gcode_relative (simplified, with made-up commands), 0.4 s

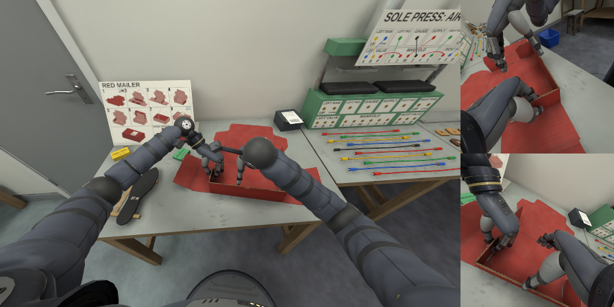R 479 7 103, -2 14 -99, 100 -4 -2, 93, tips 15 -7 124, 21 101 126, 4 101 125, -13 101 121, -28 100 105. L 485 114 37, -34 0 -94, 2 100 -1, 0, tips 14 -40 124, 19 -51 125, 4 -52 125, -13 -52 122, -27 -49 109. Base. Head 6 46. Camera 130 9 544, 69 7 -72, 10 -99 0

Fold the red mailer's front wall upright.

T1 G91 G1 X-41.7 Y24.2 Z-25.0 A-0.2 B3.0 C-0.2 S93.6
T1 M100 (index) 0.0 1.2 -0.4
T1 M100 (middle) -0.5 1.2 -0.2
